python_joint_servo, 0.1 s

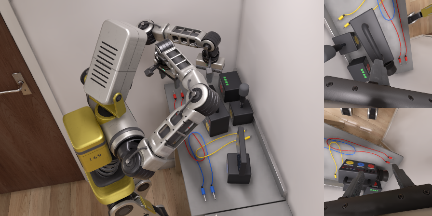R joints 126 2 -94 96 -61 76 -108, 330 106 1147, 11 15 -98, -33 94 11, 68. L joints 105 19 -92 76 -77 97 -81, 500 72 1095, 0 0 -100, -67 74 0, 0. Torso joints 440. Base. Camera -77 -821 2186, 23 60 -77, 89 -44 -8
right.servo_j([2.192, 0.039, -1.638, 1.668, -1.068, 1.330, -1.878])
right.gripper.move(0.068)
left.servo_j([1.829, 0.333, -1.599, 1.323, -1.350, 1.687, -1.408])
left.gripper.move(0.000)
torso.move(0.440)
base.move(0.000, 0.000, 0.000)

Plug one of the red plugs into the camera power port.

right.servo_j([2.102, 0.003, -1.698, 1.679, -1.220, 1.200, -1.949])
right.gripper.move(0.055)
left.servo_j([1.829, 0.336, -1.597, 1.327, -1.349, 1.685, -1.406])
